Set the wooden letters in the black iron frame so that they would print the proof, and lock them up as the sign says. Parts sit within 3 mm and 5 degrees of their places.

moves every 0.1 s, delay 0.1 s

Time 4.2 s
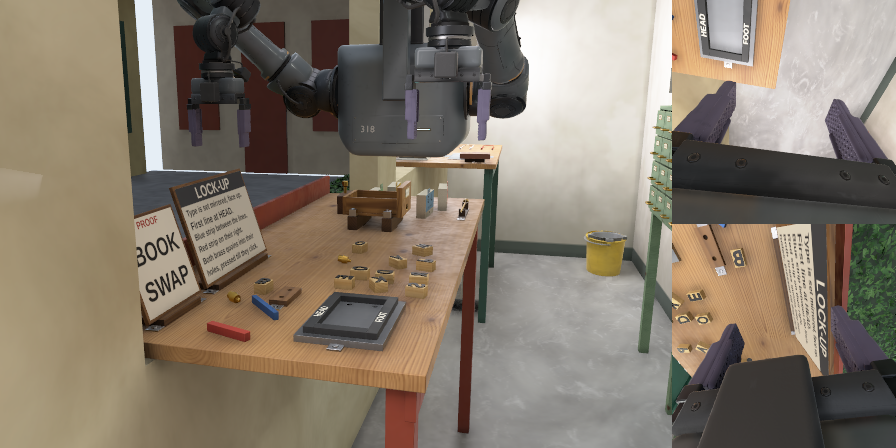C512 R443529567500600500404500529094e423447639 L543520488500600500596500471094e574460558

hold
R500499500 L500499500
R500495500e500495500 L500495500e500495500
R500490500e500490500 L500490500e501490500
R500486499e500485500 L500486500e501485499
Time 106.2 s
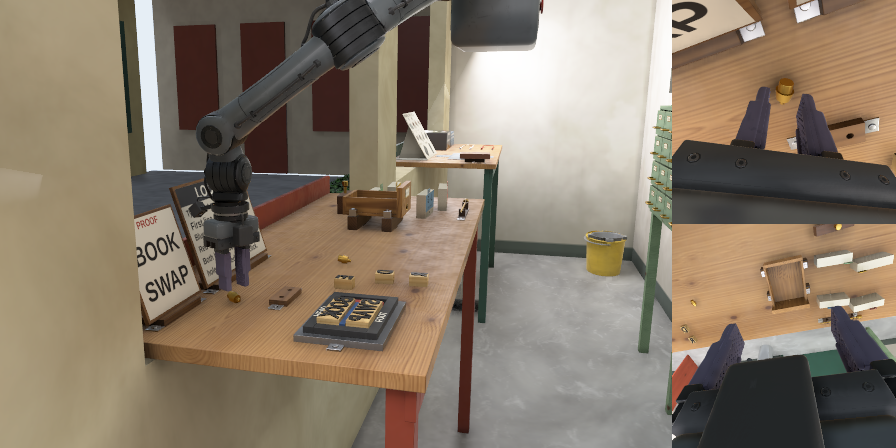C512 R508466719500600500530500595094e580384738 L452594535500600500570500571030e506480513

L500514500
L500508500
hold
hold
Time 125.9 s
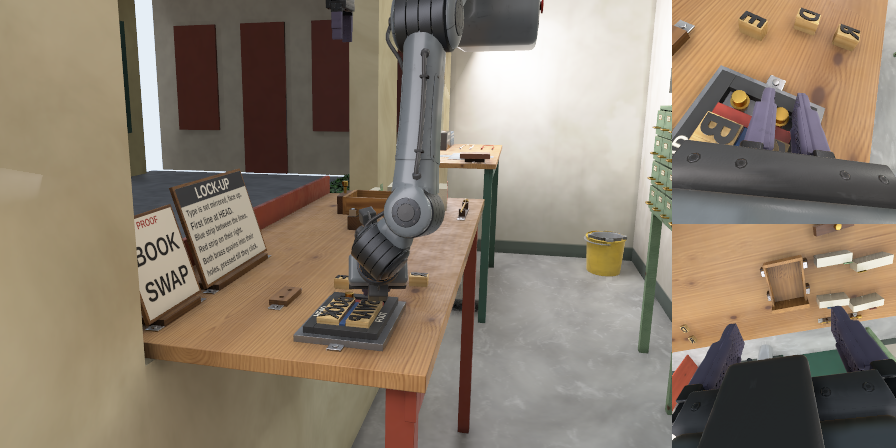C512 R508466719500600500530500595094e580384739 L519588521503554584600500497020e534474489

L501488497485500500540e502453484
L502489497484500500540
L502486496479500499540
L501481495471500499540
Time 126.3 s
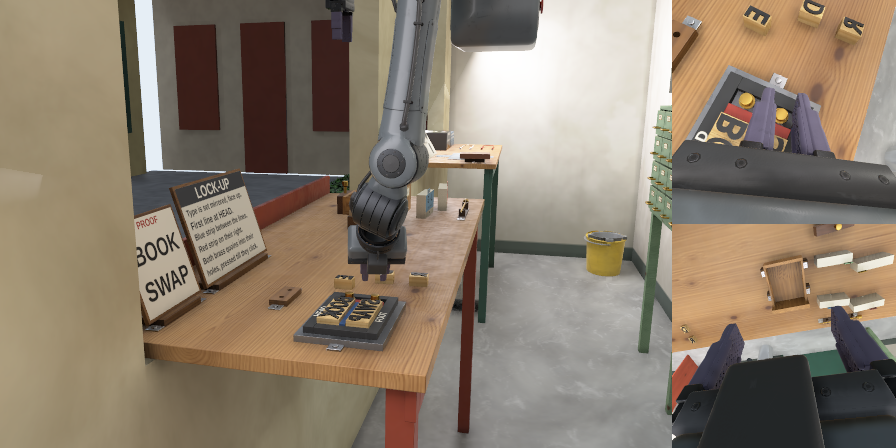C512 R508466719500600500530500595094e580385739 L518582520501570571600501498027e534455483

L501480494471501500528
L502484494478501499500
L500491496486501499500
hold
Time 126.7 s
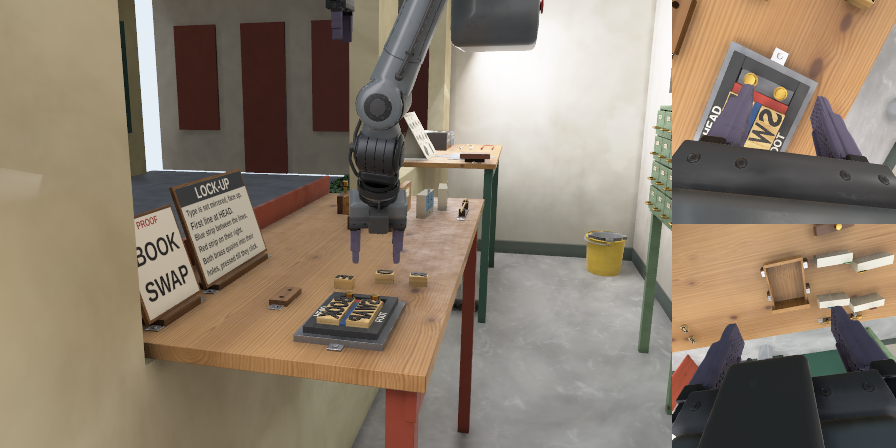C512 R508466719500600500530500595094e580384738 L519574517501592539600500497060e546440477

L500500500
hold
hold
hold
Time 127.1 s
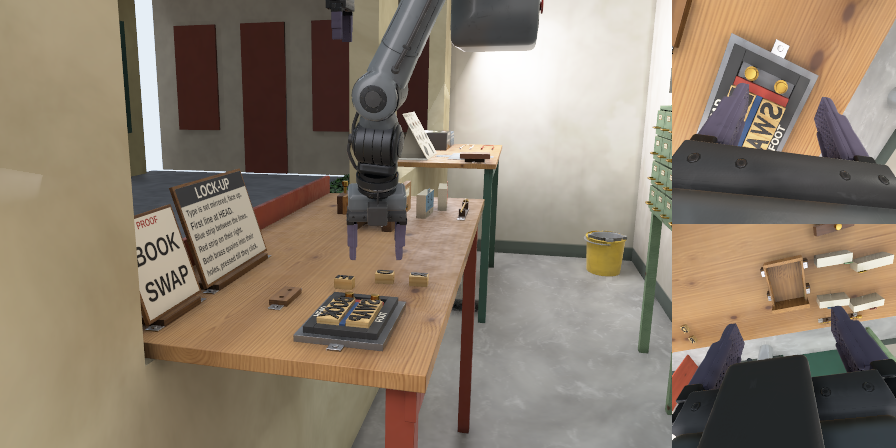C512 R508466719500600500530500595094e580384739 L519574517502594534600500496069e547440477

hold
hold
hold
hold
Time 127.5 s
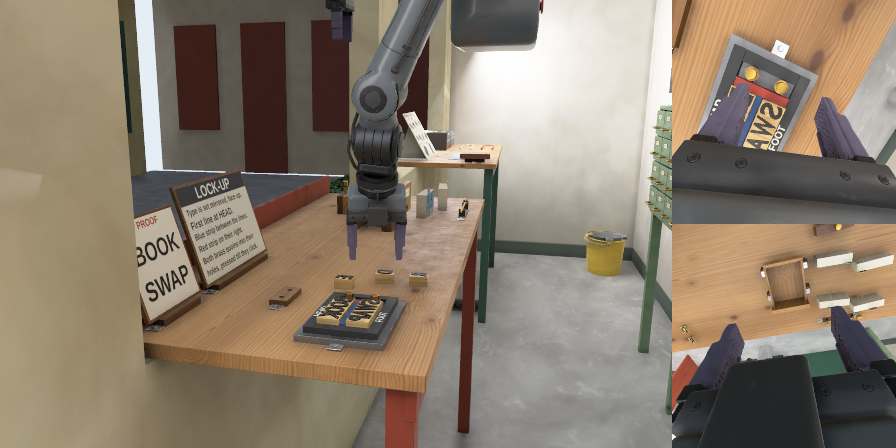C512 R508466719500600500530500595094e580384738 L518574517502594534600500496069e546440477

hold
hold
hold
hold
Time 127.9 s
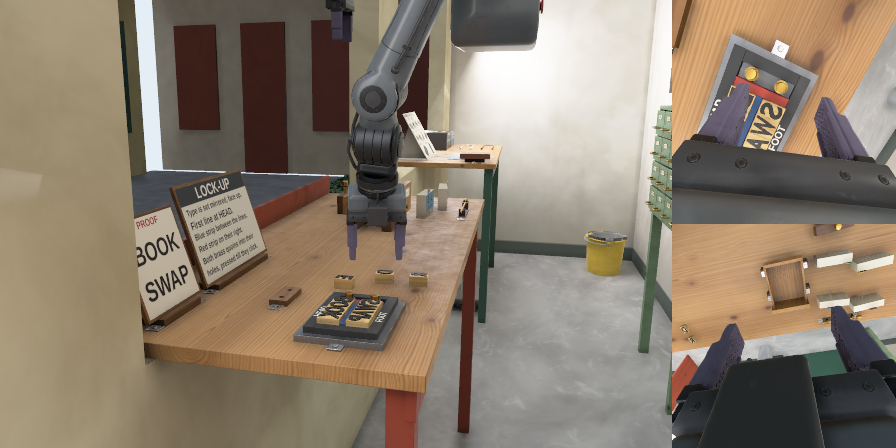C512 R508466719500600500530500595094e580384738 L518574517502594534600500496069e546440477

done
